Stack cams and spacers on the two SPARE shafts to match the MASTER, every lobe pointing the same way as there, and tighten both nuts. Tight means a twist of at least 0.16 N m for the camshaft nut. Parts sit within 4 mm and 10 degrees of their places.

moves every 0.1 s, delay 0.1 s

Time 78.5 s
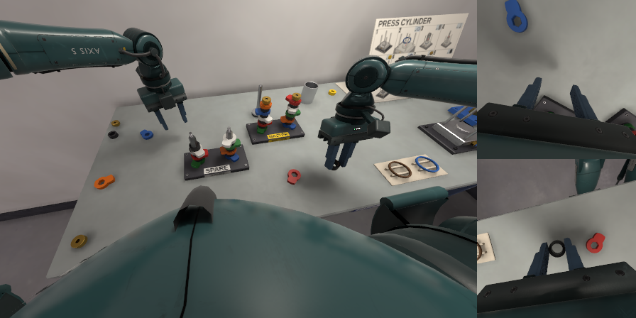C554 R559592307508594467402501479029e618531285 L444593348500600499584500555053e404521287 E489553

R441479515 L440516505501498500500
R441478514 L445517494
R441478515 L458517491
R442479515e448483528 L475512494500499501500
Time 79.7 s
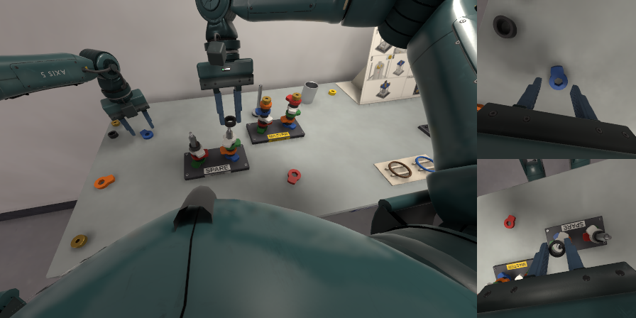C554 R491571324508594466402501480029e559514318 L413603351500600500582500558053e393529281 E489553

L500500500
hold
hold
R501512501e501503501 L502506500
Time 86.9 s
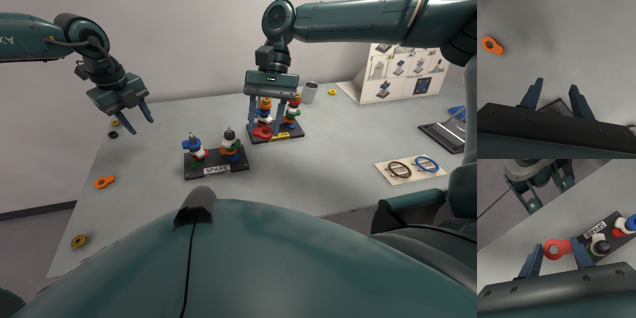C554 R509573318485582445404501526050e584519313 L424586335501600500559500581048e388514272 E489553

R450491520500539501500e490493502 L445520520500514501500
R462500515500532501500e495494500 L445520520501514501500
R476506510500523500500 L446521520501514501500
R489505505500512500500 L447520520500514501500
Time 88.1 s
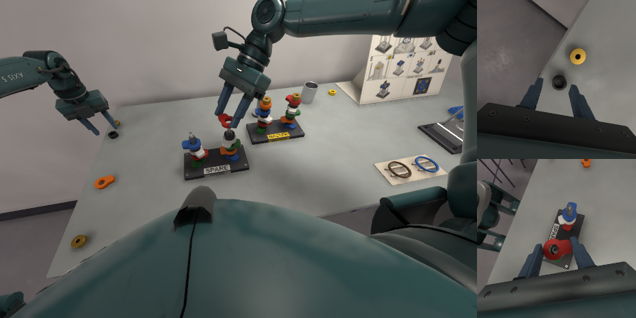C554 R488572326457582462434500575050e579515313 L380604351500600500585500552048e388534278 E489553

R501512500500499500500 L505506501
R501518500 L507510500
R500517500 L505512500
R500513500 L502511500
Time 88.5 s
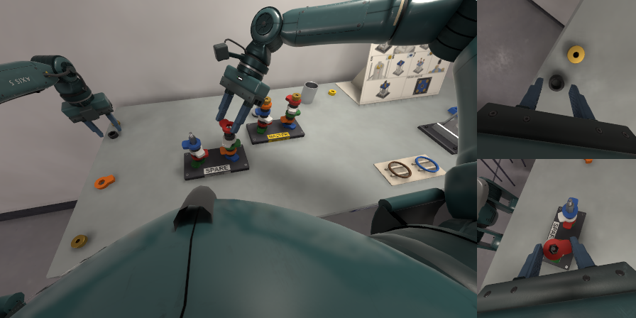C554 R489578326457582461434500575050e579518314 L382607351500600500585500552048e388535278 E489553

R500509500501500500500 L501508500
R500506500 L500504500
hold
hold
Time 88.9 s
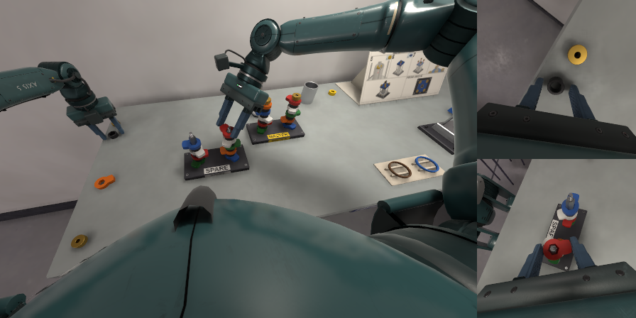C554 R489581326457582462434500575050e579519315 L383610351500600500585500552048e388536279 E489553

R501501501500500500514 L500500500500500500460
R501501501500500500512 L500500500500500500460
L500500501500500500460
L500500500500500500464
hold
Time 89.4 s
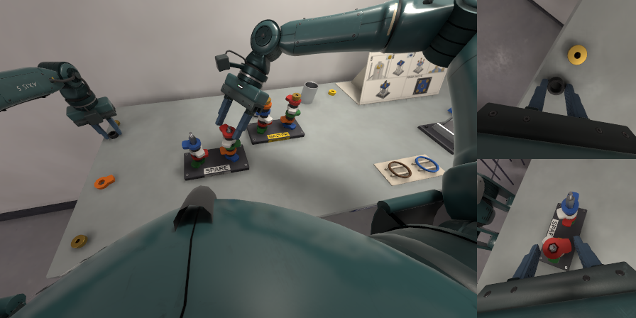C554 R489581326457582462434500575062e579520315 L383610351500600500585500553029e388536279 E489553

hold
R500499500 L500499500
R507491506 L507490497
R518480513500500500492 L517477494
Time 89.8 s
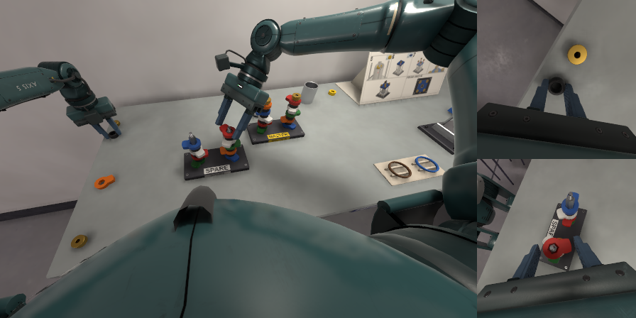C554 R489581326457582462434500575062e579520315 L383609351500600500585500553029e388536278 E489553

R535474516e521492488 L533470488
R549475513e530493483 L547471483e493472487
R555477502e539496477 L556474479e497473490
R556481488e544500471 L558475478499500499500e500476493
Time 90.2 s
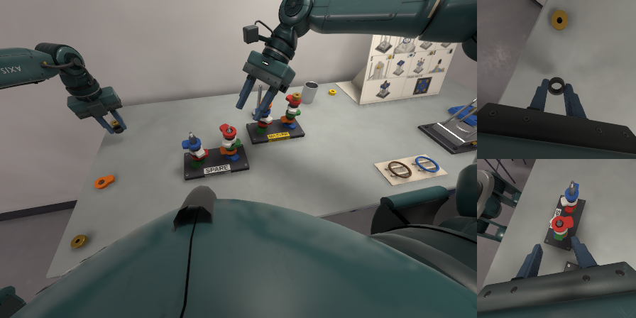C554 R506570332457582462434500575054e588517310 L399597345499600501585500552029e385527274 E489553

R548489483e539503472 L558476478e504480496
R536496485 L558476479e508480500
R521500491 L558476479
L557476479500500499500
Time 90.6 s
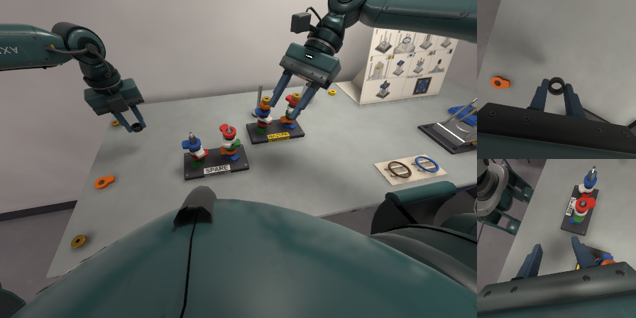C554 R524566326457582462434500575054e604518298 L423587336499600500585500553029e386517272 E489553

L558476478
L558476478
L557477479
L555478479e528480510
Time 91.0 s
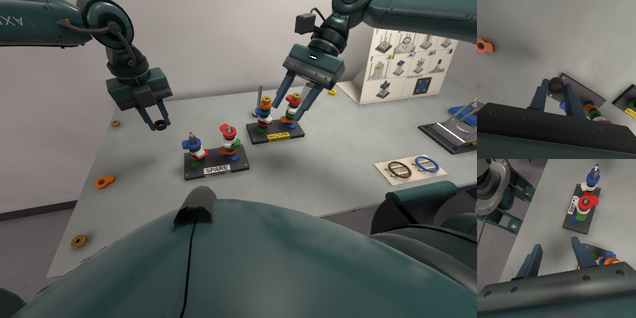C554 R525566326457582462434500575054e606519297 L448576326500600501585500553029e393509274 E489553

L546486483e525484509
L535496487e519492508
L519502493e511497505
R500500500 L507501497
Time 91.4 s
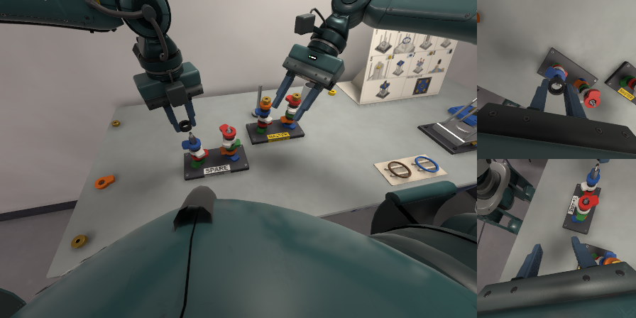C554 R525566326457582462434500575054e606518297 L466572320499600500585500553029e404502278 E489553

hold
hold
L500512501
L500523501
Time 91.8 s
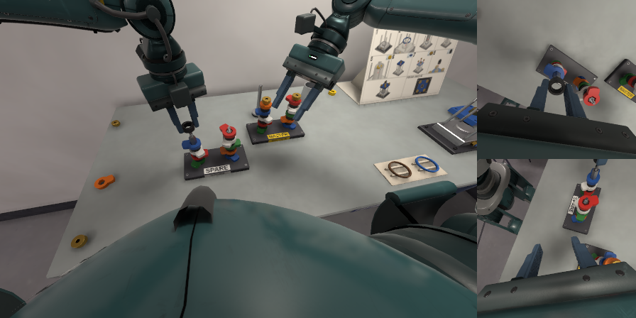C554 R525566326457582462434500575054e606519297 L467572319500600500585500553029e405502279 E489553

L500524501
L500519501
L500515500
L499512500
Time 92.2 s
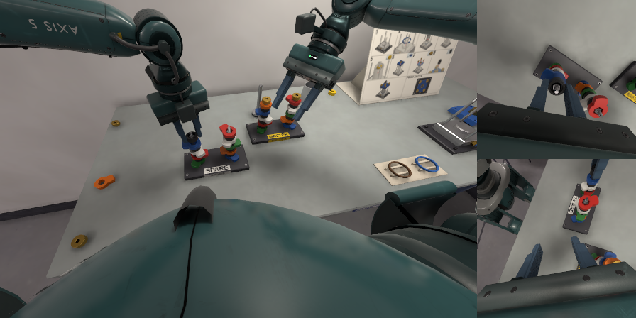C554 R525566326457582462434500575054e606519297 L467582320500600500585500553029e405506281 E489553

L499507501
hold
hold
L500500500
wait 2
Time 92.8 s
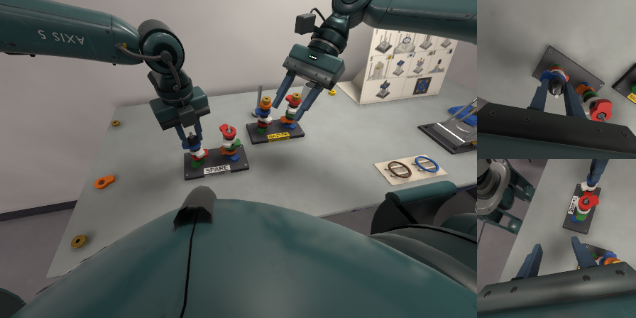C554 R525566326457582462434500575054e606518297 L467584319500600500585500553029e405507282 E489553

hold
L500500500500500500517
hold
hold
L500500500
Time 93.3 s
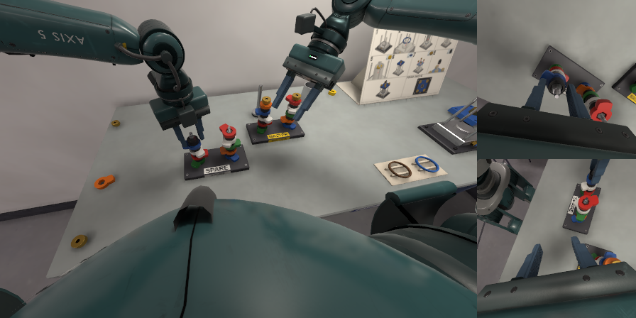C554 R525566326457582462434500575054e606519297 L467584319500600500585500553043e405507282 E489553

L500494500500502500500
L499478500500508500500
L494463499500516500508
L483459496500525500500
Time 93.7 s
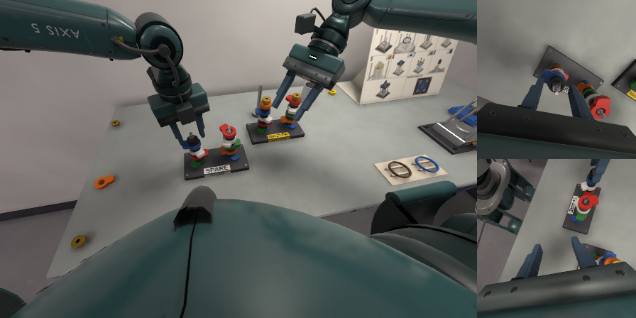C554 R525566326457582462434500575054e606518297 L467580319500600500588500548046e405506281 E489553

L469470493500531500500
L455496489500532500500
L447520487500530501500
L445530486500528501500
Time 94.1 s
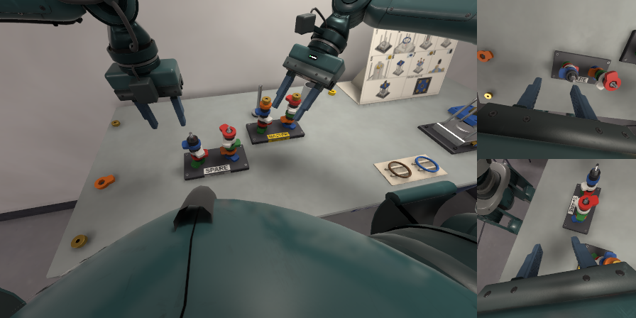C554 R525566326457582462434500575054e606519297 L454569317501600501600499508054e393506272 E489553

L445531486500528501500e463524468
L445531486499528501500e467523465
L445532486499527501500e471525464
L445532486500527501500e474526462
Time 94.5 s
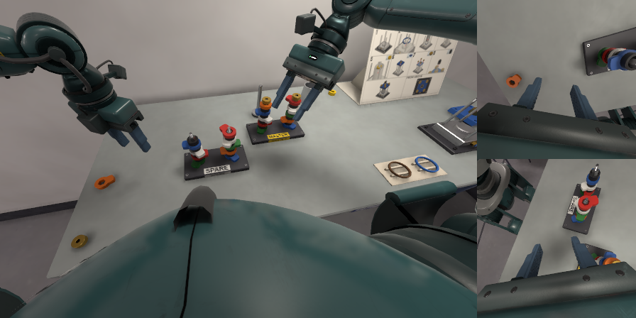C554 R525566326457582462434500575054e606519297 L431582310500600500594500466054e377517258 E489553

L445531487500528501500e478524462
L446531487500527501500e483521463
L451530487500525501500
L463526490500520501500
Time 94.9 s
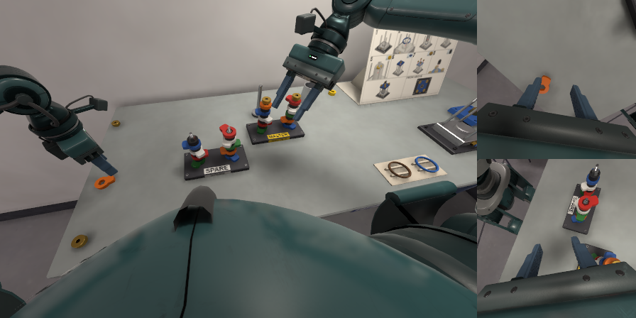C554 R525566326457582462434500575054e606519297 L407596305500600500573500432054e367528242 E489553

L476519494500514501500
L488510498500507500500
hold
hold
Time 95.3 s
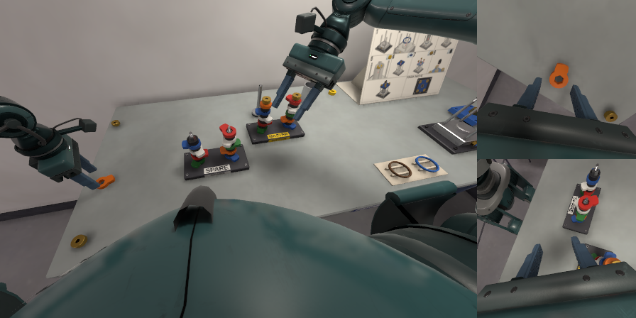C554 R525566326457582462434500575054e606518297 L396604302501600500557500418054e365532235 E489553

L501499500
hold
hold
L501499500
hold
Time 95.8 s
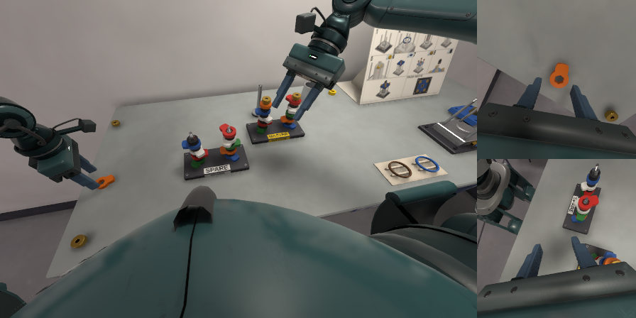C554 R525566326457582462434500575054e606518297 L396604302501600500557500418054e365532235 E489553

hold
hold
L502506499
L504512499
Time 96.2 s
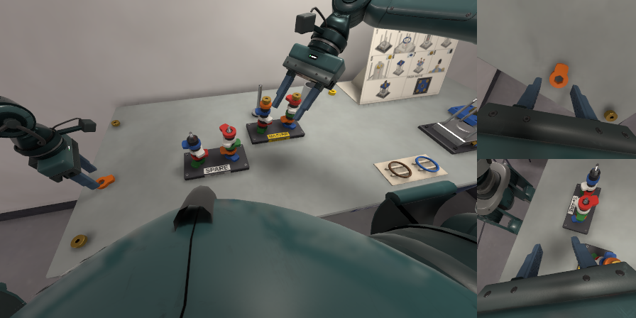C554 R525566326457582462434500575054e606518297 L396604302501600500557500418054e365532235 E489553

L504514500
L502513500
L501510500
L500506500500500500460
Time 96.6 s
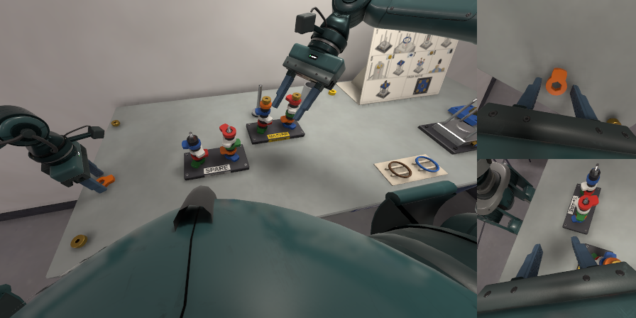C554 R525566326457582462434500575054e606518297 L397609301501600500557500418054e365533236 E489553

L500503500500500501460
L500501500500500500460
L500500499500500500460
L499500500500500500490
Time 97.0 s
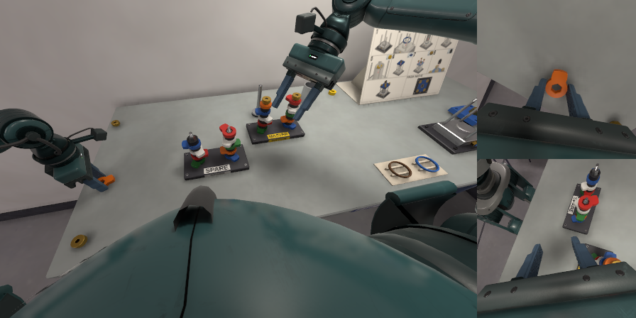C554 R525566326457582462434500575054e606518297 L397610301500600500557500418037e365534237 E489553

L500500500500500500490
L501497500500500500490
L502481500500497500500
L504463501500493500500
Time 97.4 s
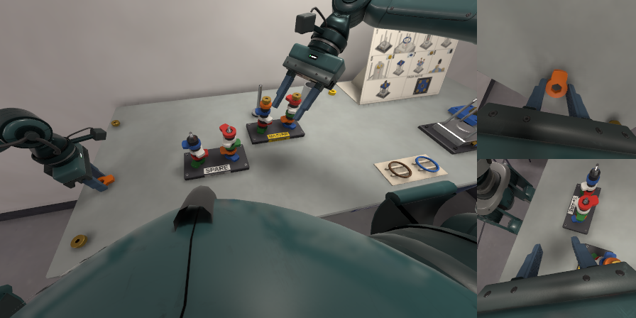C554 R525566326457582462434500575054e606518297 L398609301500600500557500418036e365534237 E489553

L517452505500490500500e503482505
L533451509500487500500
L549460513500486500500
L558473515500486499500
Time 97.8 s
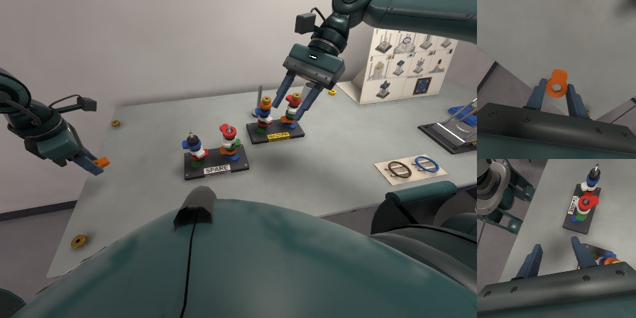C554 R525566326457582462434500575054e606518297 L407589304500600501570501429036e366527239 E489553

L563478516500486499500e526474547
L564479517500486499500
L564479517500486499500
L563480516500486499500
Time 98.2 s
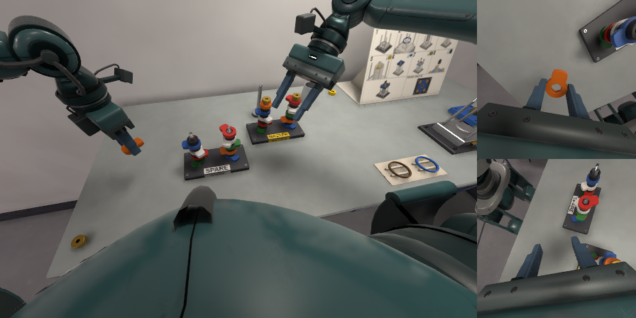C554 R525566326457582462434500575054e606518297 L434580311499600500583500445036e377517258 E489553

L562481516500487499500
L560483515500487499500e545481533
L549491512500489499500
L534500509501491499500
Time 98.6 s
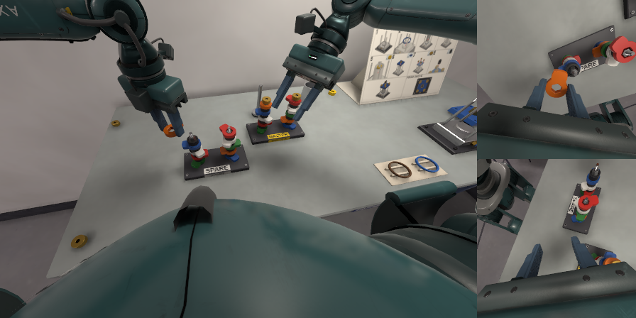C554 R525566326457582462434500575054e606519297 L460572317500600499593500462036e395508276 E489553

L518503505
hold
L500500500500500500500
L499500500
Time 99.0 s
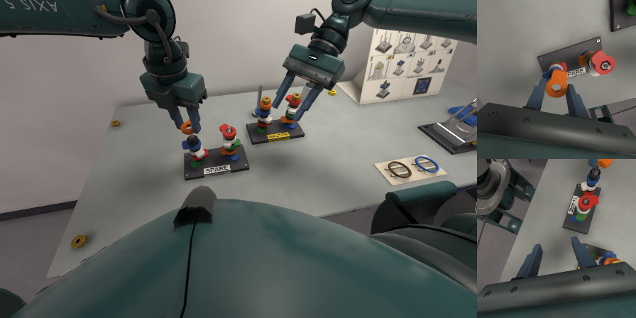C554 R525566326457582462434500575054e606519297 L467573319500600500595500468036e403507281 E489553

L499501501
L499509501500499500500
L499517501
L500518501
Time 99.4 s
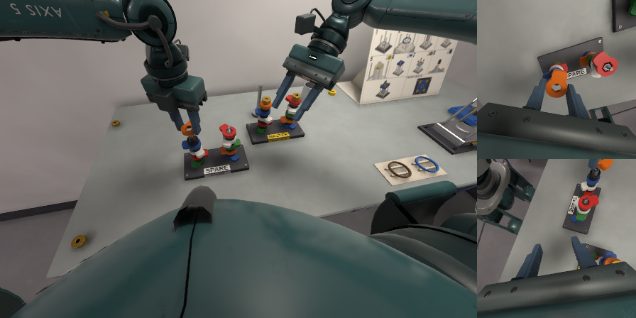C554 R525566326457582462434500575054e606519297 L467575320500600500595500469036e403508281 E489553

L500514501
L500511500
L500507500
hold
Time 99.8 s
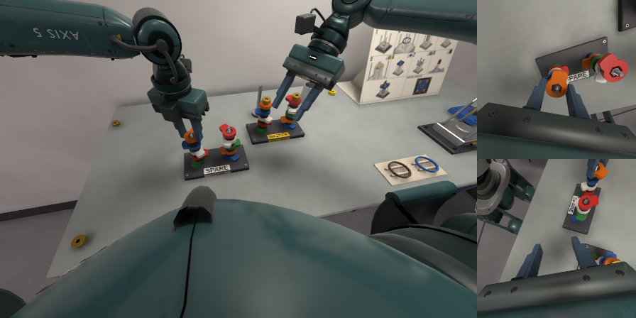C554 R525566326457582462434500575054e606519297 L467581320500600500595500469036e403511282 E489553

hold
hold
L499501500500500500515
L499501500500500500513
hold
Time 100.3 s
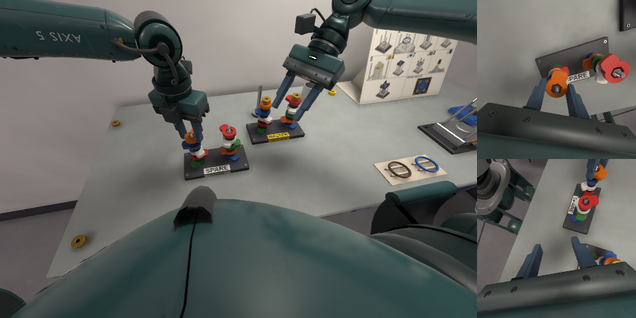C554 R525566326457582462434500575054e606519297 L467582320500600500595500469037e403511283 E489553

hold
L500489501501498500500
L500471501503495499500
L489462507507490498495
